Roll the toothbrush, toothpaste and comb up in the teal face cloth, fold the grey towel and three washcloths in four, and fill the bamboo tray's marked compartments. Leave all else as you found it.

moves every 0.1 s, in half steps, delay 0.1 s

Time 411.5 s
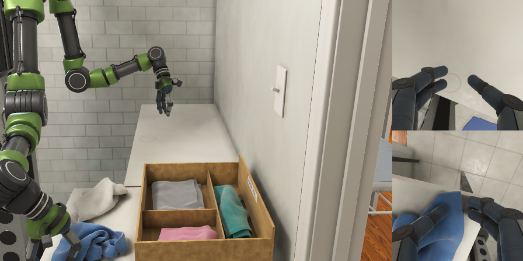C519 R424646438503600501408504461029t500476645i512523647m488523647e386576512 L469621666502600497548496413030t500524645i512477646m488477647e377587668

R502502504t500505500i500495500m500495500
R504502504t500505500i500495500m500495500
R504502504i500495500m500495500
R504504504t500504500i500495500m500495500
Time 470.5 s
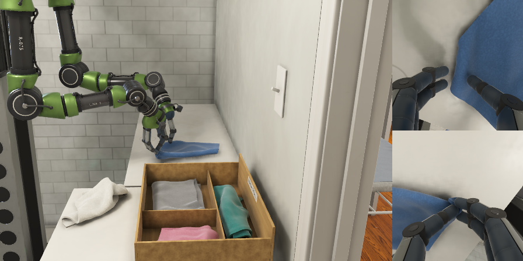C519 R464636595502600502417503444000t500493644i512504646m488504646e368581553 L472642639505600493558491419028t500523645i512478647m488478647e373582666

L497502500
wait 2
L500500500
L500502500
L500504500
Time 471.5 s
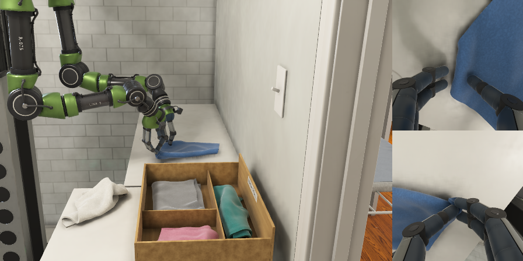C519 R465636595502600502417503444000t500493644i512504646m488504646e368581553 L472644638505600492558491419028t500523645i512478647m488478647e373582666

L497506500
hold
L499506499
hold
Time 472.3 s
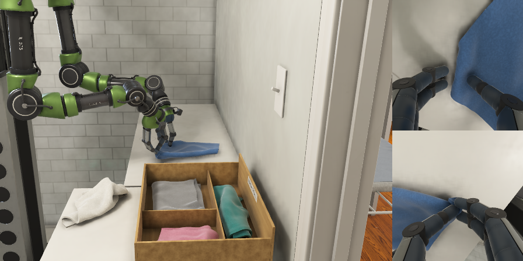C519 R464636595502600502417503444000t500493644i512504646m488504646e368581553 L472645639505600492558491419027t500523645i512478647m488478647e374582666

hold
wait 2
L499500499
L500502500
L500504500
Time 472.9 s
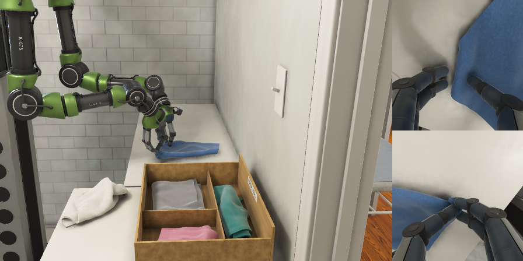C519 R464636595502600502417503444000t500493644i512504646m488504646e368581553 L472645638505600492558491419027t500523645i512478647m488479647e373582666

hold
Lt500500501
hold
L499504499m500499500
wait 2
Lt500497500i500502500m500502500
L499504499t500494500i500505500m500505500
L500504497
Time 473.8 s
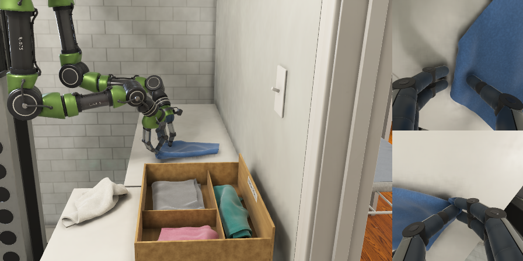C519 R464636595502600502417503444000t500493644i512504646m488504646e368581553 L472645638505600492558490419025t500521646i512479646m488479646e374582666

L500504497t500494499i500505500m500505500
L501504496t500494499i500505500m500505500
L501504496t500494500i500505500m500505500
L501504496i500505500m500505500
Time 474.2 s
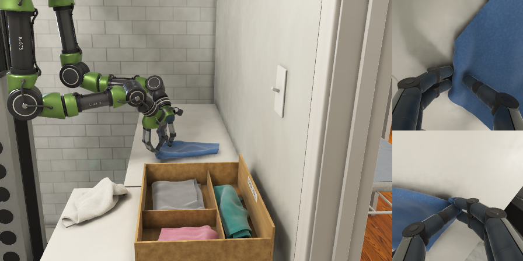C519 R464636595502600502417503444000t500493644i512504646m488504646e368581553 L473645637505600492558490419013t500515645i512485647m488485647e374581666

L500504497t500495500i500505500m500505500
L500506497t500495500i500505500m500505500
L501506496t500499500i500505500m500505500
L501506496i500506500m500506500
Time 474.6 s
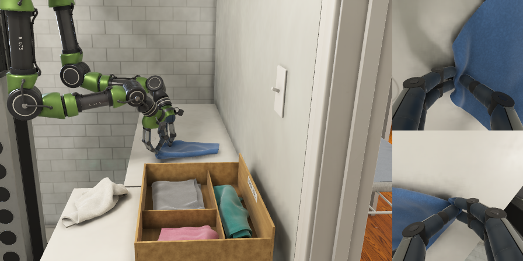C519 R464636595502600502417503444000t500493644i512504646m488504646e368581553 L473645637505600492558490419004t500511646i512490647m488489647e375581666

Li500506499m500507499
L499504499t500501500i500507499m500508499
Li500507499m500508499
Li500507499m500503499
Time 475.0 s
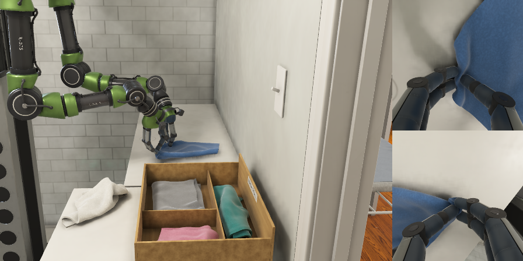C519 R464636595502600502418503444000t500493644i512504646m488504646e368581553 L474645636505600492558490419003t500513646i512493648m488492648e375581666

Lt500489496i500509496m500510495
Lt500477488i500517490m500519489
Lt500467480i500525484m500527484
hold
L497504500
hold
R500492500 L497496500501500501500
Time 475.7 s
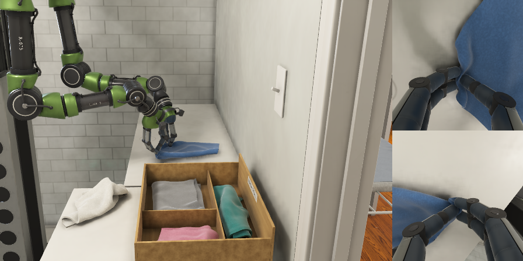C519 R464636595502600502417503444000t500493644i512504646m488504646e368581553 L474645636505600492558491419000t500512645i512495647m488495647e375581666

R504478498 L501480501
R510460498 L506460503504498501500
R514446496 L510442504504498501500
R520436499 L513430504504498501500
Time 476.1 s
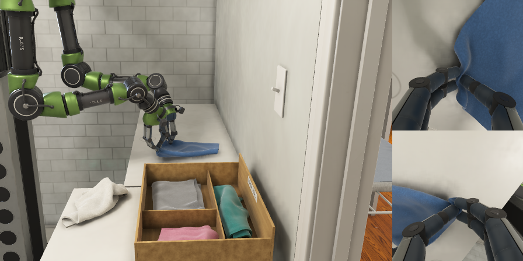C519 R466632595503600502417503444000t500493644i512504646m488504646e368581554 L474642636504600493558492419000t500512645i512495647m488495647e376581666

R527428500 L517424505503496503500
R536424503500498500500 L523418507501494501500
R544420502 L530416508501492501500
R553416505500496500500 L536414508501490501500
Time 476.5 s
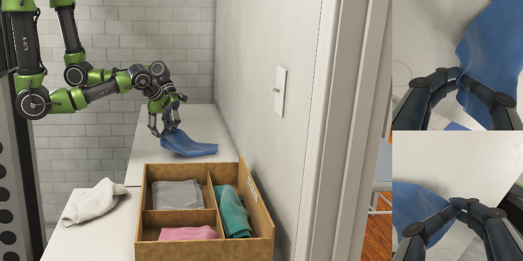C519 R471620595503600502418503443000t500493644i512504646m488504646e373582556 L478629637504600495560494421000t500512645i512495647m488495647e379581665

R558416504500496500500 L540412509501490501500
R563416505500494500500 L543412509501490501500
R564418507 L547416510503492503500
R567422507500496500500 L549418509503492503500
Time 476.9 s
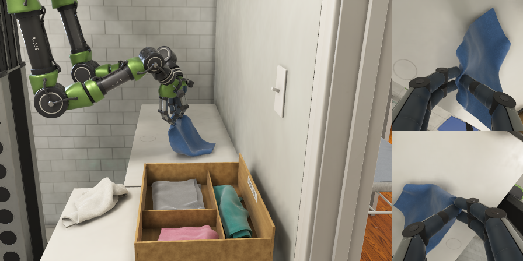C519 R481606596502600502419503441000t500493644i512504646m488504646e386581560 L485614639503600496565495424000t500511645i512495647m488495647e387580664

R570426507499496499500 L551422509503492503500
R570430507499496499500 L551426509501492501500
R567434507500496500500 L551432509501492501500
R564438507500496500500 L549436509
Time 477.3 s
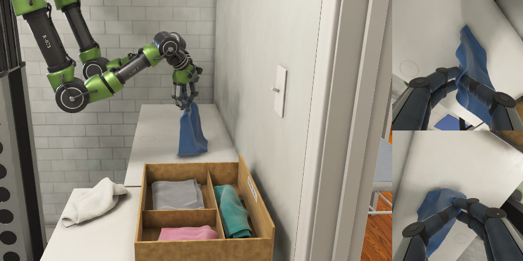C519 R493594597503600502421503439000t500493644i512504646m488504646e401578564 L494601641502600498568497427000t500511645i512495647m488495647e399576663

R563444505 L546444506501494499500
R558452504 L543450506501494499500
R551460503500498500500 L538458505501494499500
R540468504 L531466504500496500500
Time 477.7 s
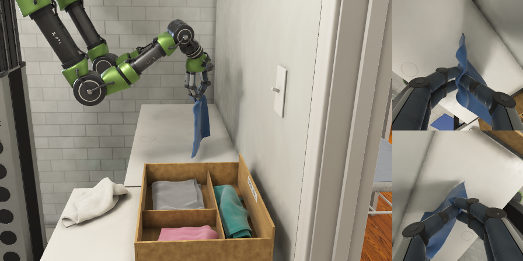C519 R504585598502600502422503438000t500493644i512504646m488504646e415573567 L502592642502600498571497430000t500511645i512495647m488495647e409572663

R524480503501498499500
hold
R500496500
L497498500
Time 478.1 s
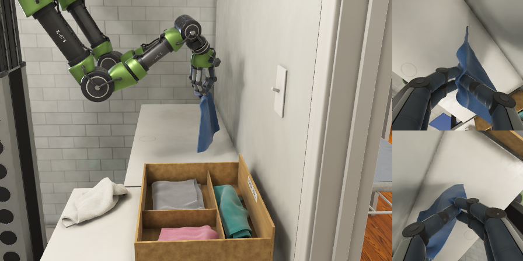C519 R509582599502600502422503437000t500493644i512504646m488504646e421570568 L506589643502600498572497431000t500511645i512495647m488495647e414570663

hold
hold
hold
hold
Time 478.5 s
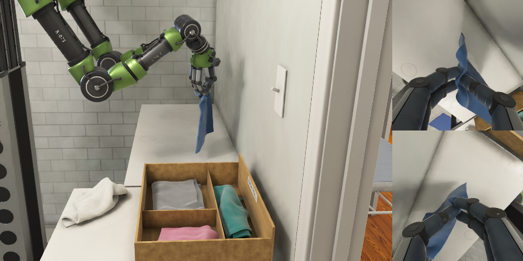C519 R509582599503600503423504437000t500493644i512504646m488504646e421570568 L506589643502600498572497431000t500511645i512495647m488495647e414570663

hold
hold
hold
hold
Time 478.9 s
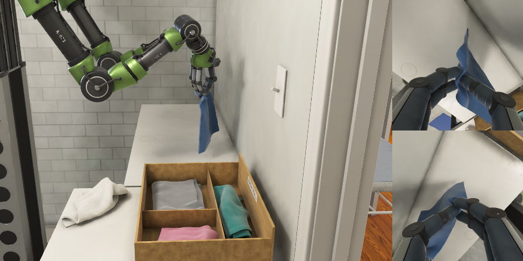C519 R509582599503600503423504437000t500493644i512504646m488504646e421570568 L506589643502600498572497431000t500511645i512495647m488495647e414570663

hold
hold
hold
hold
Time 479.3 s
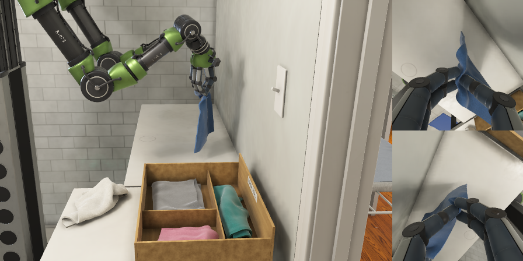C519 R509582599503600503423504437000t500493644i512504646m488504646e421570568 L506589643502600498572497431000t500511645i512495647m488495647e414570663

hold
hold
hold
hold
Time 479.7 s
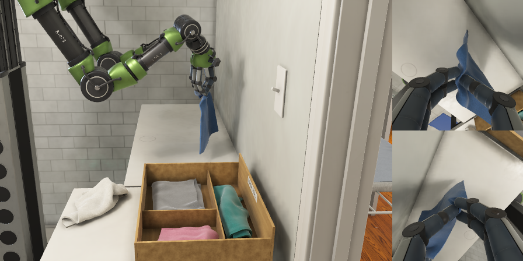C519 R509582599503600503423504437000t500493644i512504646m488504646e421570568 L506589643502600498572497431000t500511645i512495647m488495647e414570663

hold
hold
hold
hold
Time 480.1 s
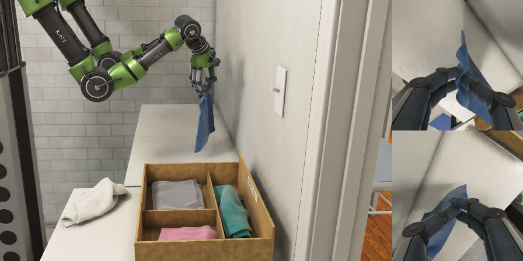C519 R509582599503600503423504437000t500493644i512504646m488504646e421570568 L506589643502600498572497431000t500511645i512495647m488495647e414570663

hold
hold
hold
hold
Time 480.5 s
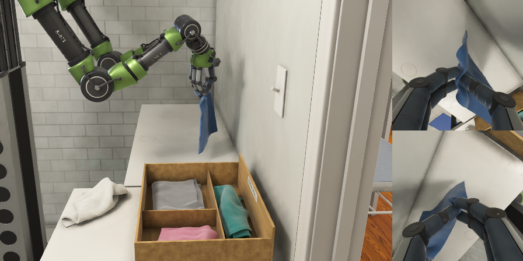C519 R509582599503600503423504437000t500493644i512504646m488504646e421570568 L506589643502600498572497431000t500511645i512495647m488495647e414570663

hold
hold
hold
hold
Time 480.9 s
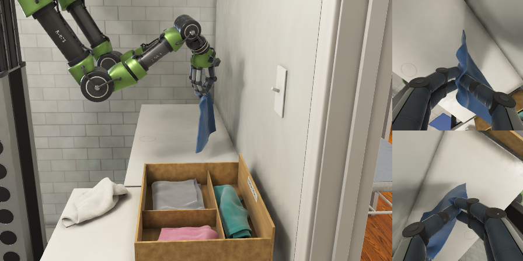C519 R509582599503600503423504437000t500493644i512504646m488504646e421570568 L506589643502600498572497431000t500511645i512495647m488495647e414570663

hold
hold
hold
hold
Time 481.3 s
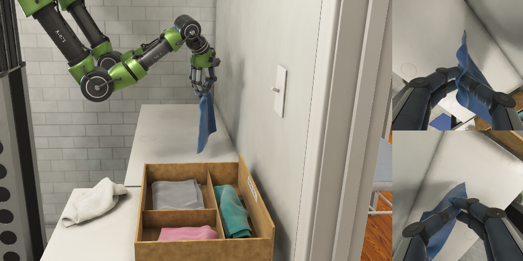C519 R509582599503600503423504437000t500493644i512504646m488504646e421570568 L506589643502600498572497431000t500511645i512495647m488495647e414570663

hold
hold
R508508500505496491500 L504506501499498499500
R517520499513494482500 L509516502
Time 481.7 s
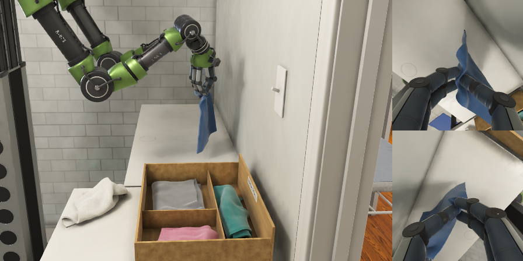C519 R509582599503600503423504437000t500493644i512504646m488504646e421570568 L506589643502600498572497431000t500511645i512495647m488495647e414570663

R503532497519494476500 L496528502
R477538495519498476500 L476534500500496497500
R437542495513502482500 L442538496500494497500
R408542495508504491500 L416540494500492497500
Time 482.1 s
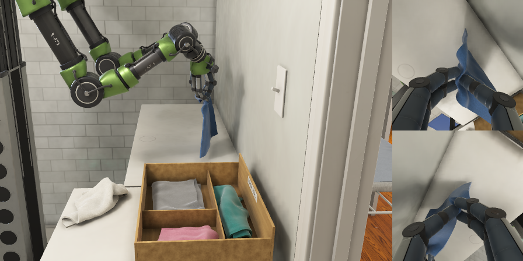C519 R507589598516598513426521436000t500493644i512504646m488504646e409575564 L503595643503600498574496432000t500511645i512495647m488495647e409572663

R392544494501506499500 L402544495500494500500
R392550494496506504500 L404548496500494500500
R401564496493506507500 L412558496500494500500
R409576496492504512500 L420568495500494500500
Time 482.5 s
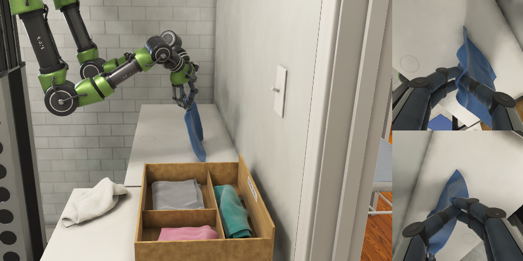C519 R491596597516598513424521438000t500493644i512504646m488504646e394580561 L489601642504600498576496435000t500511645i512495647m488495647e396577664

R416586497491504513500 L429576495499494501500
R422590497491504513500 L433578496499494501500
R428590496492504512500 L440576497500494500500
R430590496492504512500 L445574498
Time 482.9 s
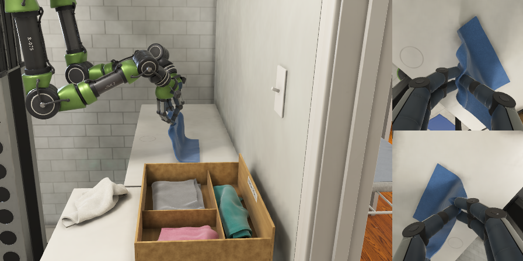C519 R477610597510599507421512440000t500493644i512504646m488504646e380582558 L477614641503600497578496438000t500511644i512495647m488495647e380581665

R436588496493504510500 L450574498500496500500
R443584497493504507500 L455572497500494500500
R450578498496504504500 L460568496
R457568499497504503500 L466560499500496500500
